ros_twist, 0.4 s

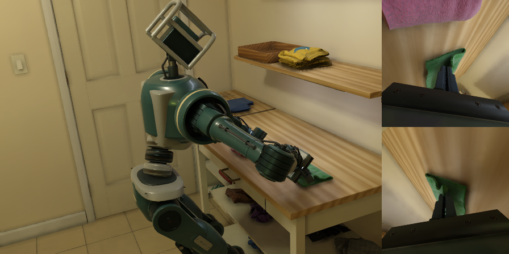R 434 -230 820, 65 36 -67, -71 -2 -70, 4. L 423 -4 822, 67 -35 -65, 70 1 71, 3. Base. Camera -376 -1358 1524, 30 89 -33, 93 -35 -9

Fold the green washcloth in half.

right_twist: {linear: {x: -0.029, y: 0.001, z: -0.002}, angular: {x: 0.00, y: 0.00, z: 0.00}}
right_gripper: {position: 0.000}
left_twist: {linear: {x: -0.029, y: 0.003, z: -0.003}, angular: {x: 0.00, y: 0.00, z: 0.00}}
left_gripper: {position: 0.000}
cmd_vel: {linear: {x: 0.000, y: 0.000}, angular: {z: 0.000}}
